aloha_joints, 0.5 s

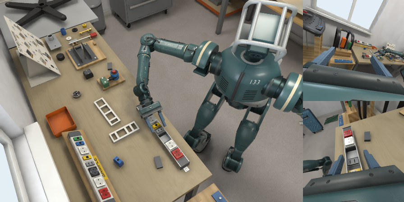R joints 67 86 -80 116 -48 37 -62, 432 -252 837, 38 75 -55, 89 -46 -1, 60. L joints -7 48 61 109 -58 83 -30, 351 438 1037, 71 -70 -7, -69 -71 15, 110. Torso joints 249. Base. Camera 993 108 1893, -51 -36 -78, -56 83 -2
[-0.127, 0.837, 1.069, 1.899, -1.015, 1.451, -0.518, 1.00, 1.166, 1.504, -1.399, 2.018, -0.842, 0.649, -1.074, 0.55, 0.249, 0.000, 0.000, 0.000]

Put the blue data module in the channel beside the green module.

[-0.128, 0.832, 1.069, 1.899, -1.016, 1.453, -0.522, 1.00, 1.261, 1.444, -1.416, 2.007, -1.305, 0.491, -0.433, 0.55, 0.251, 0.000, 0.000, 0.000]
